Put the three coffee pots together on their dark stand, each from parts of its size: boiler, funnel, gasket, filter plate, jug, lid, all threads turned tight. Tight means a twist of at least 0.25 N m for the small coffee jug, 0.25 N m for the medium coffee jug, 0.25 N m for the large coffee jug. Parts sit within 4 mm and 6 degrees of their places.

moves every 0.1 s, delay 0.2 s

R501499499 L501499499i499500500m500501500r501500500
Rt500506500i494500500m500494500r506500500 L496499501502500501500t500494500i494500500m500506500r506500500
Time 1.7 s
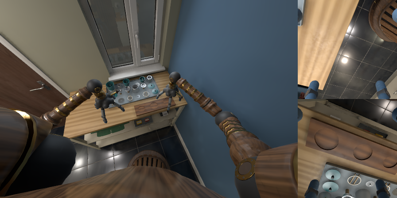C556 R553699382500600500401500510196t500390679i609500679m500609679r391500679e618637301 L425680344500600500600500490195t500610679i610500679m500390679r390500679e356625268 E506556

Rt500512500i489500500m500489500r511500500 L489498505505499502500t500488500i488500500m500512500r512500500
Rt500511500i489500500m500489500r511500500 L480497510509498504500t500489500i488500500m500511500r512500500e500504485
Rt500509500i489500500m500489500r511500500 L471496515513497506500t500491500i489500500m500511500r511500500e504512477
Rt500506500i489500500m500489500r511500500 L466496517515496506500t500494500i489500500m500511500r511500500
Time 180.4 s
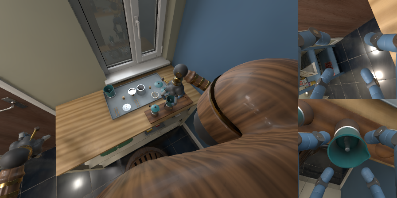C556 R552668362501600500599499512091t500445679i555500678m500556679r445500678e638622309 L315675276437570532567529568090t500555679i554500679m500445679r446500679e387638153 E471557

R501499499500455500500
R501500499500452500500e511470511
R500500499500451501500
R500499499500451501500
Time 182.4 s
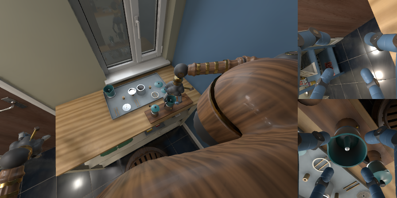C556 R552668362500600500425500434090t500445679i555500678m500555679r445500679e645562331 L315675276437570532567529568090t500555679i554500679m500445679r446500679e387638153 E471557

R500499499500454501500
R500499499500460500500
R500500499500469500500
R501506499500477500500
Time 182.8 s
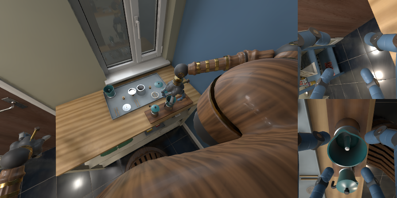C556 R552668362500600500477500403090t500445679i555500678m500555679r445500679e644556333 L315675276437570532567529568090t500555679i554500679m500445679r446500679e387638153 E471557

R501514499500484500500e499511503
R500515499500491500500e501519501
R501513499e500516501
R501508499e499507502
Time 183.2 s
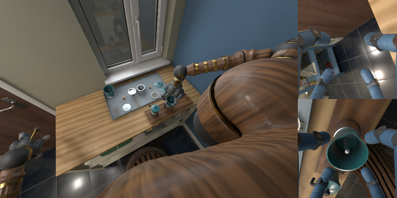C556 R552672362500600499510499400090t500445679i555500678m500555679r445500679e642555335 L315675276437571532567529568090t500555679i554500679m500445679r446500679e387638153 E471557

hold
hold
hold
Rt500501500i499500500m500499500r502500499
Rt500504500i496500500m500496500r506500499
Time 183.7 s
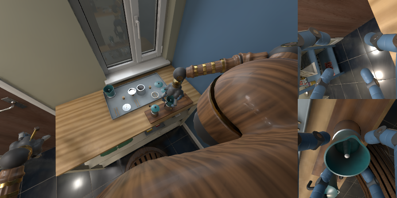C556 R552675362500600499511499401090t500445679i555500678m500555679r445500679e642559336 L315675276437570532567529568090t500555679i554500679m500445679r446500679e387638153 E471557

hold
Rt500504500i496500500m500496500r504500500
Rt500504500i496500500m500496500r504500500
Rt500504500m500496500r504500500
Rt500504500i496500500m500496500
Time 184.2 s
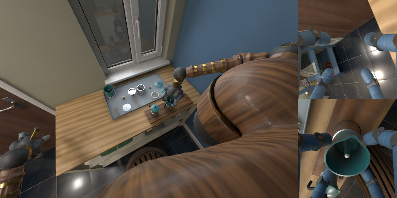C556 R552675362500600499511499401082t500450679i551500678m500551679r450500678e642559335 L315675276437570532567529568090t500555679i554500679m500445679r446500679e387638153 E471557

Rt500499500m500496500r499500500
Rt500502500i498500500m500497500r503500500
Rt500509497i488500497m500487496r513500496
Rt500517494i479500493m500478492r524500492
Rt500520492i475500490m500474489r527500489
Rt500519493
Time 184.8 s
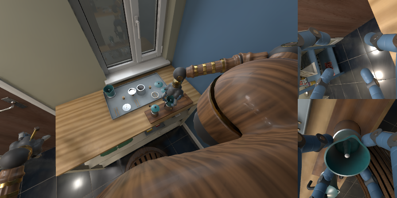C556 R552675362500600499511499401076t500452679i548500678m500547679r452500679e642559335 L315675276437570532567529568090t500555679i554500679m500445679r446500679e387638153 E471557

R500500499t500518494m500475490
R500501499500501500500i476500491r526499490
R500502499500510500500
R500502499500522500500
R501503499500534500500
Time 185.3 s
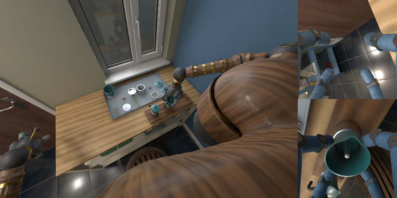C556 R552675362500600500504500400074t500453678i547500678m500547678r453500678e642560335 L315675276437570532567529568090t500555679i554500679m500445679r446500679e387638153 E471557

R501503499500544500500
R501503499500549500500
R501503499500550500500
R501503499500550500500
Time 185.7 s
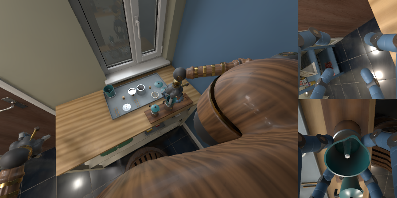C556 R552675362500600500446500416074t500453678i547500678m500546678r453500678e645569331 L315675276437571532567529568090t500555679i554500679m500445679r446500679e387638154 E471557

R500503499500550500500
R500503499500550500500
R501503499500549500500
R501503499500549500500
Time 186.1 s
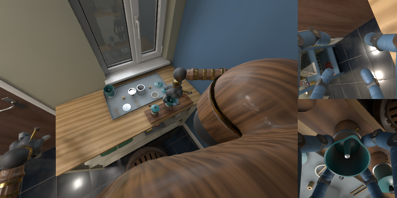C556 R552675362500600500403500477074t500453678i547500678m500546678r453500678e647582325 L315675276437571532567529568090t500555679i554500679m500445679r446500679e387638154 E471557

R500503498500550500500
R500503498500550500500m498475491r525498491e497531487
R500503499500551500500
R500503499500552500500
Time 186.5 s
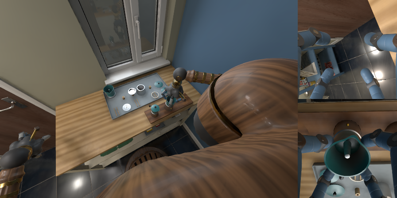C556 R552675362500600500409500541074t500453678i547500678m500546678r453500678e647592321 L315675276437571532567529568090t500555679i554500679m500445679r446500679e387638154 E471557

R501503498500552500500
R501503498500552500500
R500503499500552500500e489535486
R500503499500552500500
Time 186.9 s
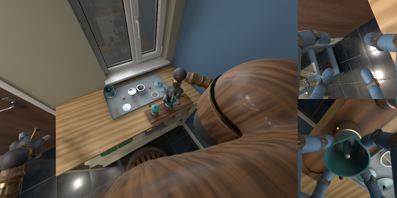C556 R552675362500600500465500594074t500453678i547500678m500546678r453500678e645607314 L315675276437571532567529568090t500555679i554500679m500445679r446500679e387638154 E471557

R500503499500552500500
R500503499500552500500
R500503499500552500500e479536484
R500503499500552500500
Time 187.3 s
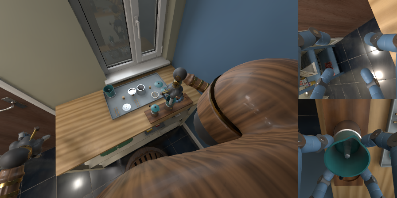C556 R552675362500600500542500591074t500453678i547500678m499546678r453500678e639622307 L315675276437571532567529568090t500555679i554500679m500445679r446500679e387638154 E471557

R500503499500552500500
R500503499500549500500e478527488
R500503499500540499500e497503499
R500503499500527500500e509489506
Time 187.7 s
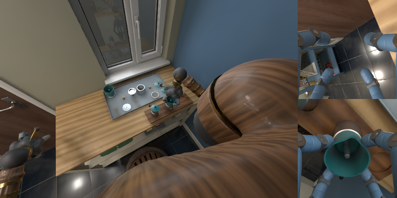C556 R553675362500600500597500526074t500453678i547500678m499546678r453500678e627640299 L315675276437571532567529568090t500555679i554500679m500445679r446500679e387638154 E471557

R500503499500513500500
hold
hold
hold
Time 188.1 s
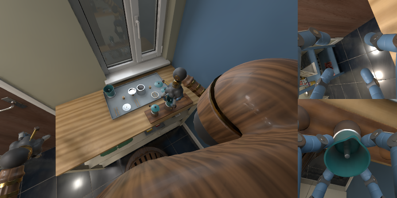C556 R552675362501600500600499501074t500453678i547500678m499546678r453500678e630637301 L315675276437570532567529568090t500555679i554500679m500445679r446500679e387638154 E471557

R500502499t500511496i485499495m500485495r516500495e505493502
R500501499t500502499i497500499m500497499r503500499e508488505
R500500499t500499500i501500500m500501500r499500500e508488506
R500499499t500499500i501500500m500501500r499500500e507489506
Rt500498500i502500500m500501500r499500500e505493503
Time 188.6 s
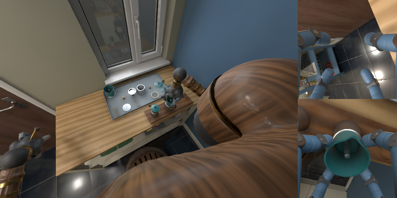C556 R553675362501600500600499501076t500452678i548500678m499548678r452500678e632634303 L315675276437570532567529568090t500555679i554500679m500445679r446500679e387638154 E471557

R500498499t500498500i502500500m500502500r498500500
R500491499t500495500i506500500m500505500r495500500e507488508
R500484499500499500500m500506500r494500500e514475516
R501483499500494500500t500496500m501505500r496500500e517467518
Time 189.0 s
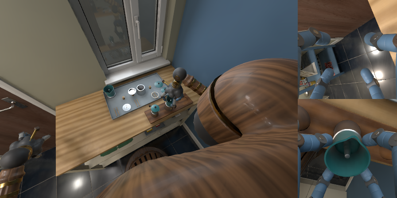C556 R552675362500600500600500501081t500450678i550500678m499550678r450500678e635630305 L315675276437570532567529568090t500555679i554500679m500445679r446500679e387638153 E471557

R501486499500488501500m501502500e518462517
R501492500500481501500i501500500e519454519
R500497499500476500500i500500501e518446522
R500499499500473500500i500500501e514449520
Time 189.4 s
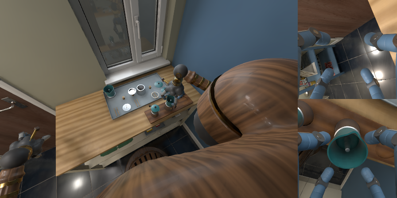C556 R552669362501600500599499510091t500445678i555500678m500555678r445500678e640618310 L315675276437570532567529568090t500555679i554500679m500445679r446500679e387638153 E471557

R501499499499471501500
R501499499499470501500
R501500499500464501500e504479506
R500500499500457501500
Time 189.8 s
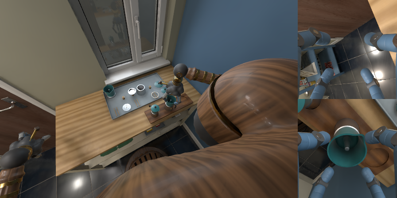C556 R552668362501600500587499549091t500445678i555500679m500555678r445500678e646598318 L315675276437571532567529568090t500555679i554500679m500445679r446500679e387638153 E471557

R500499499500453500500
R501499499500451500500e501474510
R501499499500451500500
R500500499500452500500e500474510
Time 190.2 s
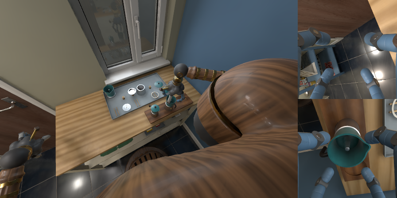C556 R552668362500600500541500591091t500445678i555500679m500555678r445500678e647588322 L315675276437570532567529568090t500555679i554500679m500445679r446500679e387638153 E471557

R500500499500452500500
R501499499500451500500
R501499499499451500500
R500499499500451500500e496475510
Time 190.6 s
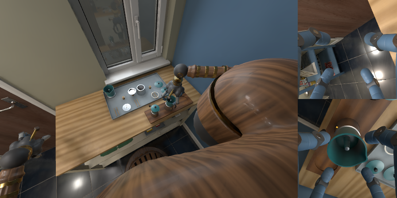C556 R552668362501600501459500591091t500445678i555500679m500555678r445500678e647574327 L315675276437570532567529568090t500555679i554500679m500445679r446500679e387638153 E471557

R500499499500452501500
R500499499500452501500
R500499499500451500500
R501499499500451500500e492478510
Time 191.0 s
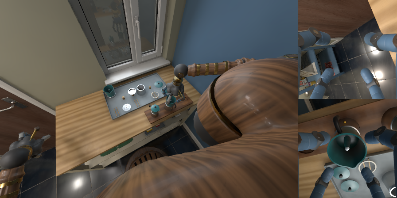C556 R552668362500600500407500538091t500445678i555500679m500555678r445500678e646564330 L315675276437570532567529568090t500555679i554500679m500445679r446500679e387638153 E471557

R501499499500452500500
R500499499500452500500
R500499499500451500500
R501499499500451500500e492479508
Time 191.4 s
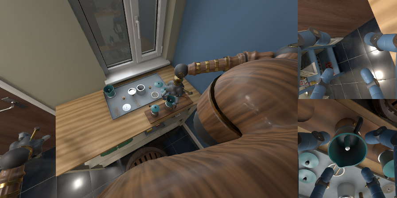C556 R552668362500600500407500464091t500445678i555500679m500555678r445500678e643555334 L315675276437570532567529568090t500555679i554500679m500445679r446500679e387638153 E471557

R501500499500452500500
R500499499500452500500
R500499499500458500500e496492504
R500500499500467500500
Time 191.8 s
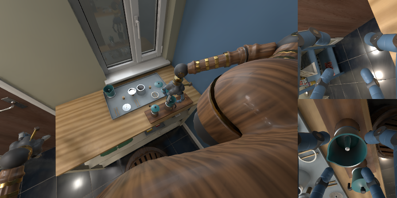C556 R552668362500600500448500414091t500445678i555500679m500555678r445500678e640548336 L315675276437570532567529568090t500555679i554500679m500445679r446500679e387638153 E471557

R501505499500476500500
R501513499500483500500
R500516499500491501500
R500513499
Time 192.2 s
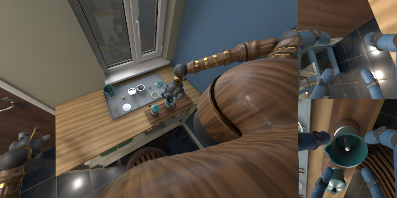C556 R552670362500600499503499400091t500445678i555500679m500555678r445500678e638546339 L315675276437570532567529568090t500555679i554500679m500445679r446500679e387638153 E471557

R501508498500500500500
hold
hold
Ri498500500
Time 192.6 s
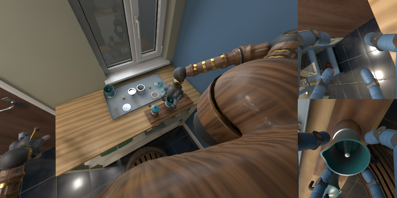C556 R552675362500600499508499400091t500445678i555500679m500555678r445500678e638549340 L315675276437570532567529568090t500555679i554500679m500445679r446500679e387638153 E471557

Rt500504501i495500500m500496501r504500501
Ri495500500
Rt500504500i495500500m500496500r505500500
Rt500506500i495500500m500494500r506500500
Rt500506500i495500500m500494500r506500500
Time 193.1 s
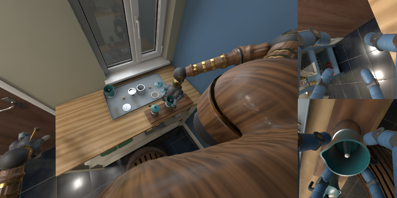C556 R552675362500600499508499400086t500448679i551500679m500553679r447500679e638549340 L315675276437570532567529568090t500555679i554500679m500445679r446500679e387638153 E471557

Rt500505500i499500500r505500500
Rt500502499i497500499m500498499r503500499
R500500499t500509497i486499496m500487496r513500496
Rt500516494i476499491m500477491r523500491
Rt500520493i471500489m500472490r528500489
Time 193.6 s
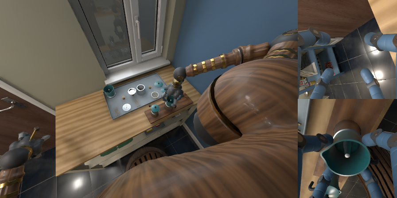C556 R552675362500600499508499400078t500451680i549500679m500549679r451500680e638549340 L315675276437570532567529568090t500555679i554500679m500445679r446500679e387638153 E471557

R500500499m500473490
R500501499t500519493
R500502499500508500500
R500502499500520500500
R500503499500533500500
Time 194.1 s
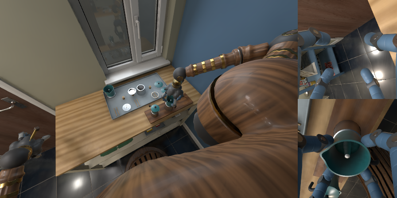C556 R552675362500600499506499400074t500453679i547500679m501547678r453501678e638550340 L315675276437570532567529568090t500555679i554500679m500445679r446500679e387638153 E471557

R501503499500543500500
R501503499500548500500
R500503499501549500500
R500503499501549500500
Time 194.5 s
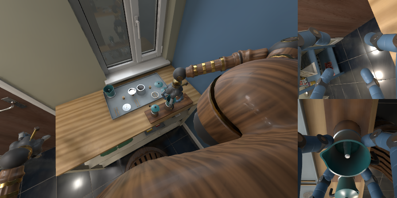C556 R552675362500600499462499407074t500453678i547500679m501547678r453501678e641556337 L315675276437571532567529568090t500555679i554500679m500445679r446500679e387638153 E471557

R500503499500549500500m498474490r526498490
R500503499500550500500e506528489
R500504499500551500500
R500504499500551500500
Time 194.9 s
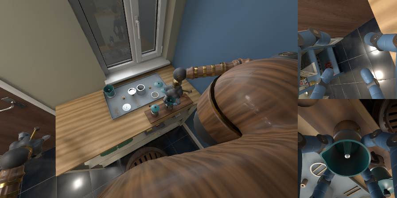C556 R552675362500600500409500458074t500453679i547500679m501547678r453501678e645568332 L315675276437570532567529568090t500555679i554500679m500445679r446500679e387638154 E471557

R500503499500551500500
R500503499500551500500e502531487
R500503499500552500500
R500503499500552500500
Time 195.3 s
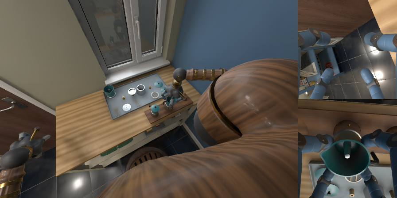C556 R552676362500600500406500533074t500453679i547500679m500547678r453500678e647581326 L315675276437571532567529568090t500555679i554500679m500445679r446500679e387639154 E471557

R500503499500551500500
R500503499500551500500e496532487
R500503499500551500500
R500503499500552500500
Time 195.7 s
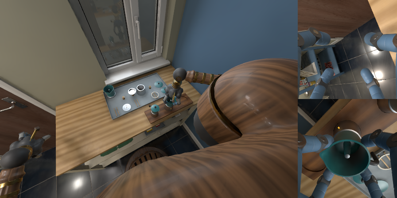C556 R552676362500600500457500590074t500453679i547500678m500547678r453500678e647595320 L315675276437571532567529568090t500555679i554500679m500445679r446500679e387638154 E471557

R500503499500552500500
R500503499500551500500e489535486
R500503499500551500500
R500503499500551500500
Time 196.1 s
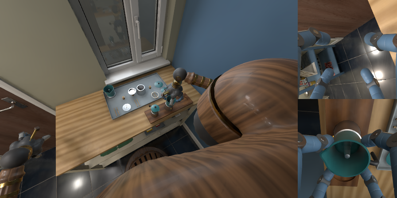C556 R552676362500600500533500594074t500453679i547500678m500547678r453500678e644609313 L315675276437571532567529568090t500555679i554500679m500445679r446500679e387638154 E471557

R500503499500552500500e483536484
R500503499500547500500i473499490m501474491e488522491
R500503499500538500500e500497502
R500503499500526500500e507484508
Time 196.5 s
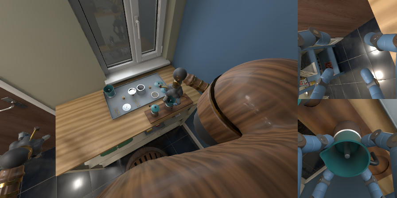C556 R552675362500600500590500543074t500453679i547501678m500547678r453500678e638624306 L315675276437571532567529568090t500555679i554500679m500445679r446500679e387638154 E471557

R500503499500512500500
hold
hold
R500502499t500515495i478500492m500479493r522499493e503493503
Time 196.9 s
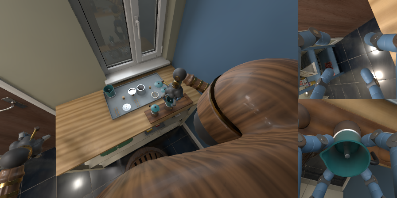C556 R552676362501600500600499504074t500453678i547500679m501547678r453500678e639622308 L315675276437571532567529568090t500555679i554500679m500445679r446500679e387638154 E471557

R500501499t500506498i491500498m500492498r508499498e505487506
R500500499t500499500i500500501m500500501r499500500e505486507
R500499499t500499500i501500500m500501500r499500500e505488506
Rt500498500i502500500m500501500r499500500e503493504
